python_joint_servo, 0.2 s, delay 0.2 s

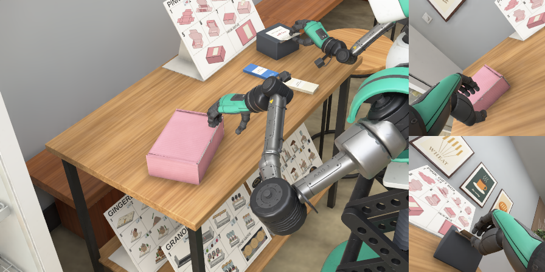R joints 81 87 -119 102 -56 -69 149, 518 -531 91, 81 -35 -46, 42 -19 89, 7, tips 15 37 123, 21 57 124, 4 60 125, -12 60 122, -27 62 109. L joints 59 44 -62 128 18 -84 65, 502 75 126, 25 -1 -97, -96 9 -25, 48, tips 15 -15 124, 21 -78 126, 4 -79 125, -12 -79 121, -28 -80 109. Torso joints 205. Base. Camera -15 1165 1040, 38 -69 -62, -90 -44 -6
right.servo_j([1.412, 1.512, -2.084, 1.777, -0.972, -1.209, 2.599])
right.gripper.move(0.007)
right.move_thumb(0.015, 0.037, 0.123)
right.move_index(0.021, 0.057, 0.124)
right.move_middle(0.004, 0.060, 0.125)
right.move_ring(-0.012, 0.060, 0.122)
right.move_little(-0.027, 0.062, 0.109)
left.servo_j([1.022, 0.762, -1.089, 2.236, 0.307, -1.458, 1.132])
left.gripper.move(0.048)
left.move_thumb(0.015, -0.015, 0.124)
left.move_index(0.021, -0.078, 0.126)
left.move_middle(0.004, -0.079, 0.125)
left.move_ring(-0.012, -0.079, 0.121)
left.move_little(-0.028, -0.080, 0.109)
torso.move(0.205)
base.move(0.000, 0.000, 0.000)

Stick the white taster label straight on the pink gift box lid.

right.servo_j([1.412, 1.516, -2.083, 1.781, -0.973, -1.209, 2.598])
right.gripper.move(0.001)
right.move_thumb(0.015, 0.039, 0.125)
right.move_index(0.021, 0.055, 0.125)
right.move_middle(0.004, 0.054, 0.125)
right.move_ring(-0.012, 0.053, 0.122)
right.move_little(-0.027, 0.056, 0.109)
left.move_middle(0.004, -0.079, 0.126)
